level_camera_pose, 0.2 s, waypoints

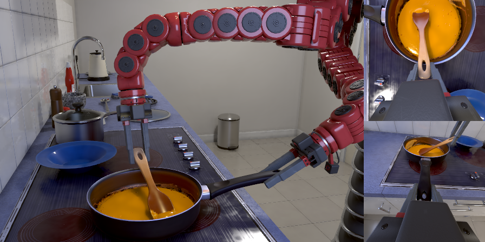R 197 337 724, -83 53 -14, -17 0 99, 33. L -108 316 801, 10 97 -23, -91 0 -40, 29. Camera 1315, 0 26 96, 100 0 0
R549584431417553486483500599033 L473579450510597477409500460029

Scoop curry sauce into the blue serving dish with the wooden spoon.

R549584431417553485483500598029 L467571453509597479409500460000
